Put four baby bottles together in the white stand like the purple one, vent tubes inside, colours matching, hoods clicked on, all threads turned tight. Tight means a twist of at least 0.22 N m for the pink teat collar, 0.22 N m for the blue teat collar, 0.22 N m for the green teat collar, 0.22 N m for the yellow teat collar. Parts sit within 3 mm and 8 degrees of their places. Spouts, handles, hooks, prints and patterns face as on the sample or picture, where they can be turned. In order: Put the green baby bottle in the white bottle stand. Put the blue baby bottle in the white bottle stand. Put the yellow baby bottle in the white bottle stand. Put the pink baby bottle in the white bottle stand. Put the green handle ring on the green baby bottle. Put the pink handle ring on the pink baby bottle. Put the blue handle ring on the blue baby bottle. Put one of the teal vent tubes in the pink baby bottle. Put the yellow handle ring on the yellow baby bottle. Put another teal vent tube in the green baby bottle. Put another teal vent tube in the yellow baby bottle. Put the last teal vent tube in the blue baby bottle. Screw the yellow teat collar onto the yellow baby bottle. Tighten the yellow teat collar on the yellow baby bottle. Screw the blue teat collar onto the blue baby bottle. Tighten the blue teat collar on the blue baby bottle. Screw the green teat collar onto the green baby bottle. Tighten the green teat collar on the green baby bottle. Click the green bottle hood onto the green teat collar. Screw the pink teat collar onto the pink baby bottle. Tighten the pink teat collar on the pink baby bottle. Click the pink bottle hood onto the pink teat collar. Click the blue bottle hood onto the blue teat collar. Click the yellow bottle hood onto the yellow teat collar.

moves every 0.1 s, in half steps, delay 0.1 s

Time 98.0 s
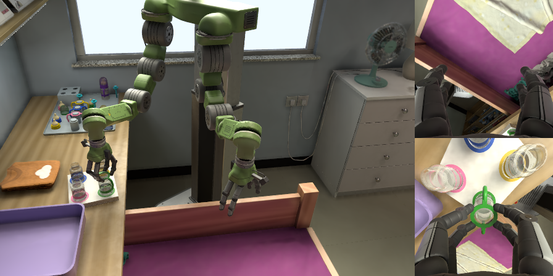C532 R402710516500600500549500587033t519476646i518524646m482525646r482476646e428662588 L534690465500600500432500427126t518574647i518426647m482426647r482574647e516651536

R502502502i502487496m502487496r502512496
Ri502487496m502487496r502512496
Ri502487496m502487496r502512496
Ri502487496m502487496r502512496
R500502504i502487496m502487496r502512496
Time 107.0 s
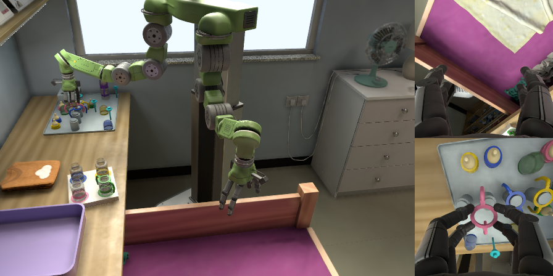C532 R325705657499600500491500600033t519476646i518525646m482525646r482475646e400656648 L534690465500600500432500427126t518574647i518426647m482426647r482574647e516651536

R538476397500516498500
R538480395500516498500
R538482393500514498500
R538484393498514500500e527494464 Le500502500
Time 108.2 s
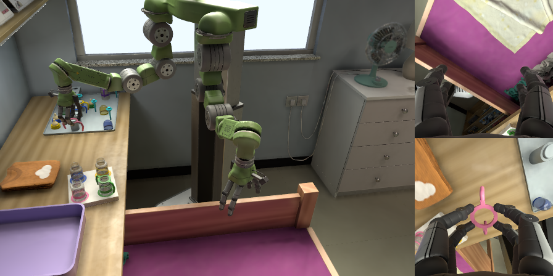C532 R349693590500600501524499597033t519476646i518525646m482525646r482475646e413655624 L534690465500600500432500427126t518574647i518426647m482426647r482574647e516651536

R538482397498514500500
R536482394498514500500
R538482395498516500500
R538480397498516500500
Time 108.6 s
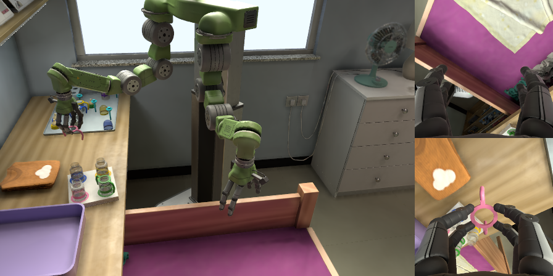C532 R357689567499600501534499594033t519476646i518525646m482525646r482475646e413653614 L534690465500600500432500427126t518574647i518426647m482426647r482574647e516651536

R538480397498514500500
R536480396498514500500
R536482396498514500500
R538482397498514500500
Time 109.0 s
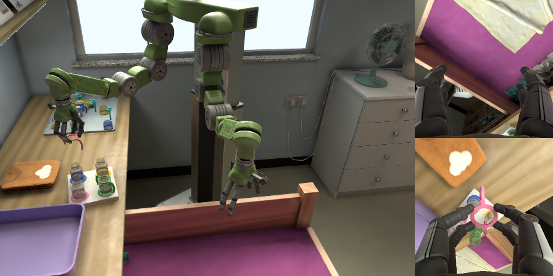C532 R364686547500600501543499590033t519476646i518525646m482525646r482475646e412649601 L534690465500600500432500427126t518574647i518426647m482426647r482574647e516651536

R538486397498514500500
R536492396498516500500
R536504398496516500500
R533520404496514502500
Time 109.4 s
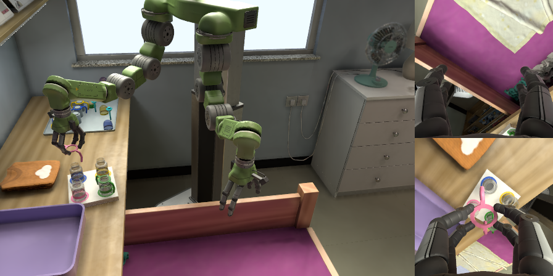C532 R372683524500600502553499585033t519476646i518525646m482525646r482475646e411645585 L534690465500600500432500427126t518574647i518426647m482426647r482574647e516651536

R525554430496510502500i501489497m501489497r501512497
R513584461
R505592484498502500500
R500580496
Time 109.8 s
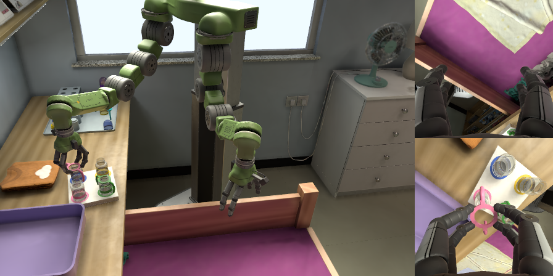C532 R378694508500600501559499581033t519476646i518525646m482525646r482475646e413642576 L534690465500600500432500427126t518574647i518426647m482426647r482574647e516651536

R498556502i501489497m501489497r501512497
R498536504i501489497m501489497r501512497
R498516504i501489497m501489497r501512497
Ri501489497m501489497r501512497e502492504
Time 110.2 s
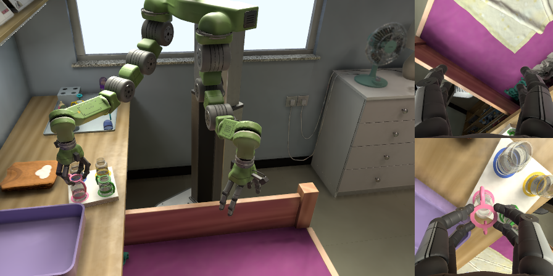C532 R378707506500600501560499580033t519476646i518525646m482525646r482475646e413643575 L534690465500600500432500427126t518574647i518426647m482426647r482574647e516651536

Ri501489497m501489497r501512496
R500498506498500500500i501489497m501489497r501512496
Ri501489497m501489497r501512496
R502498504i501488497m501489497r501511497
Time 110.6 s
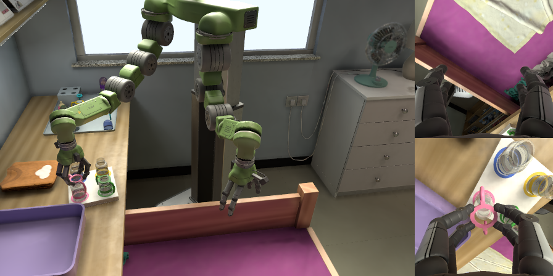C532 R378708507500600500560500580033t519476646i518525646m482525646r482475646e413644576 L534690465500600500432500427126t518574647i518426647m482426647r482574647e516651536

Ri501488497m501489497r501511497
R500504502i501489497m501489497r501511497
R500510502i501488497m501489497r501511497
R500510504i501488497m501489497r501511497
R500510504i502488497m502489497r502511497
